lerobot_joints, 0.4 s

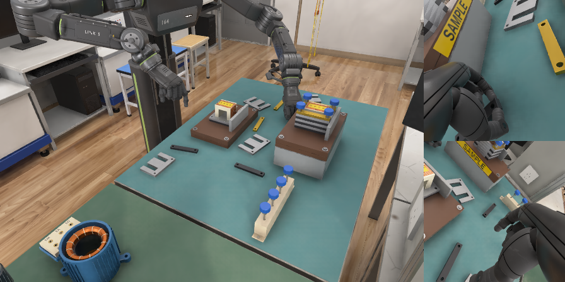R joints 102 82 -116 125 65 -44 31, 453 -290 181, 0 0 -100, 93 37 0, 46, tips 13 -1 105, 13 80 105, 5 37 62, -8 34 55, -18 33 50. L joints 56 31 -77 71 68 -39 -6, 600 107 11, 0 0 -100, -73 69 0, 4, tips 15 -26 90, 16 -50 92, 5 -37 54, -8 -33 49, -18 -33 44. Torso joints 742. Base. Camera 1137 -756 617, -60 54 -58, 68 73 -3
{"right_j1.pos": 102.4, "right_j2.pos": 82.2, "right_j3.pos": -116.0, "right_j4.pos": 125.3, "right_j5.pos": 65.0, "right_j6.pos": -44.5, "right_j7.pos": 30.9, "right_grip.pos": 57, "right_thumb_x.pos": 12.9, "right_thumb_y.pos": -0.8, "right_thumb_z.pos": 104.5, "right_index_x.pos": 13.2, "right_index_y.pos": 79.7, "right_index_z.pos": 105.4, "right_middle_x.pos": 5.1, "right_middle_y.pos": 36.6, "right_middle_z.pos": 62.2, "right_ring_x.pos": -8.0, "right_ring_y.pos": 33.9, "right_ring_z.pos": 55.5, "right_little_x.pos": -17.8, "right_little_y.pos": 33.0, "right_little_z.pos": 49.7, "left_j1.pos": 56.0, "left_j2.pos": 30.8, "left_j3.pos": -76.8, "left_j4.pos": 70.7, "left_j5.pos": 67.7, "left_j6.pos": -38.7, "left_j7.pos": -5.6, "left_grip.pos": 6, "left_thumb_x.pos": 14.6, "left_thumb_y.pos": -26.4, "left_thumb_z.pos": 90.4, "left_index_x.pos": 15.5, "left_index_y.pos": -50.4, "left_index_z.pos": 91.8, "left_middle_x.pos": 5.3, "left_middle_y.pos": -36.6, "left_middle_z.pos": 54.0, "left_ring_x.pos": -8.1, "left_ring_y.pos": -33.4, "left_ring_z.pos": 49.2, "left_little_x.pos": -17.7, "left_little_y.pos": -32.8, "left_little_z.pos": 44.4, "t1.pos": 741.6, "forward.pos": 0.0, "left.pos": 0.0, "turn_left.pos": 0.0}

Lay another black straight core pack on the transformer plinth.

{"right_j1.pos": 102.4, "right_j2.pos": 82.2, "right_j3.pos": -116.0, "right_j4.pos": 125.3, "right_j5.pos": 64.9, "right_j6.pos": -44.4, "right_j7.pos": 30.9, "right_grip.pos": 57, "right_thumb_x.pos": 12.5, "right_thumb_y.pos": -0.5, "right_thumb_z.pos": 104.5, "right_index_x.pos": 13.1, "right_index_y.pos": 79.9, "right_index_z.pos": 105.4, "right_middle_x.pos": 5.1, "right_middle_y.pos": 36.6, "right_middle_z.pos": 62.3, "right_ring_x.pos": -8.1, "right_ring_y.pos": 33.3, "right_ring_z.pos": 55.0, "right_little_x.pos": -17.7, "right_little_y.pos": 33.0, "right_little_z.pos": 49.7, "left_j1.pos": 59.8, "left_j2.pos": 33.5, "left_j3.pos": -76.3, "left_j4.pos": 80.6, "left_j5.pos": 65.0, "left_j6.pos": -45.6, "left_j7.pos": 1.2, "left_grip.pos": 0, "left_thumb_x.pos": 16.4, "left_thumb_y.pos": -44.2, "left_thumb_z.pos": 79.7, "left_index_x.pos": 18.9, "left_index_y.pos": -32.5, "left_index_z.pos": 79.6, "left_middle_x.pos": 5.3, "left_middle_y.pos": -37.6, "left_middle_z.pos": 53.0, "left_ring_x.pos": -8.1, "left_ring_y.pos": -34.4, "left_ring_z.pos": 48.2, "left_little_x.pos": -17.7, "left_little_y.pos": -33.8, "left_little_z.pos": 43.4, "t1.pos": 741.9, "forward.pos": 0.0, "left.pos": -0.1, "turn_left.pos": 0.0}
